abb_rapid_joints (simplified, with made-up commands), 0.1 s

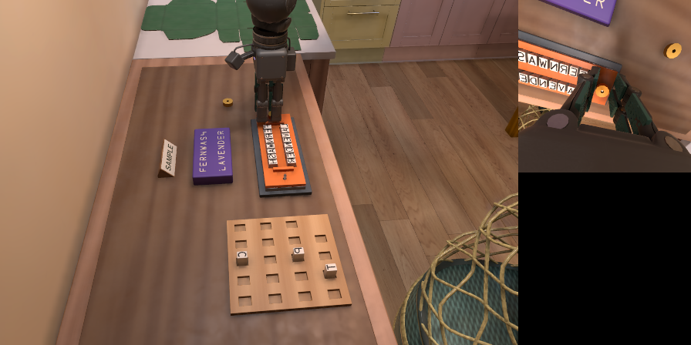R joints 110 35 64 105 -78 -72 -131, 722 -88 61, 0 1 -100, 27 -96 -1, 27. Torso joints 526. Camera 630 606 555, 11 -71 -70, -99 -16 1
MoveAbsJ [109.6,34.7,64.1,105.3,-77.6,-72.0,-130.6], v10, fine, tool0;
g_MoveTo 27.3;
Set_torso [526.4];

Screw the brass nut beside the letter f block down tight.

MoveAbsJ [109.5,34.6,64.3,105.3,-77.6,-72.2,-134.3], v20, fine, tool0;
g_MoveTo 0.3;
